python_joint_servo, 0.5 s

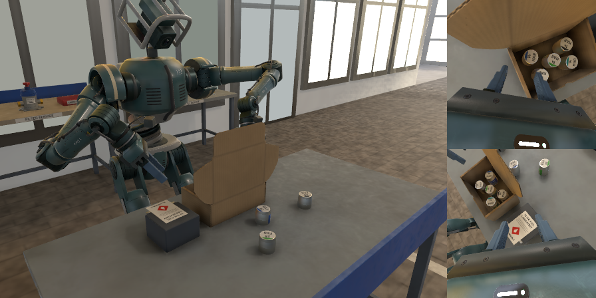R joints 40 48 -16 99 85 -92 -36, 505 -264 212, 26 57 -78, 90 -43 -1, 56. L joints 100 46 -113 117 69 -51 45, 479 118 138, 40 -28 -88, -57 -82 0, 56. Torso joints 399. Base. Camera 1256 -673 596, -71 61 -35, 65 76 0
right.servo_j([0.697, 0.833, -0.277, 1.721, 1.477, -1.612, -0.628])
right.gripper.move(0.056)
left.servo_j([1.748, 0.797, -1.965, 2.035, 1.200, -0.885, 0.785])
left.gripper.move(0.056)
torso.move(0.399)
base.move(0.000, 0.000, 0.000)

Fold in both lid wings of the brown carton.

right.servo_j([0.919, 0.644, -0.377, 1.323, 1.587, -1.747, -1.051])
right.gripper.move(0.040)
left.servo_j([1.743, 1.038, -1.875, 1.824, 1.778, -0.788, -0.270])
left.gripper.move(0.041)
